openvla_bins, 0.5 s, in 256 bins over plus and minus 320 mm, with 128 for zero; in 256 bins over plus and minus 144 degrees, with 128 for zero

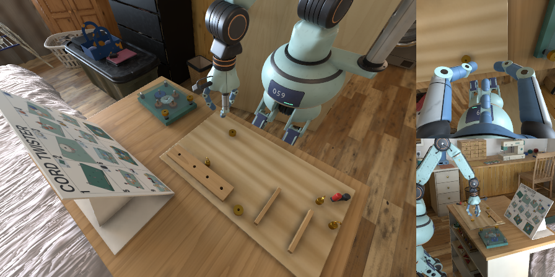R 43 -98 607, 1 63 78, -15 -77 62, 36, tips 0 -26 146, 22 13 146, -22 13 147. Base. Camera 1306, -2 -63 -78

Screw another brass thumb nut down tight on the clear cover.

142 144 126 128 112 108 64 128 128 128 128 128 128 128 128 128 128 128 128
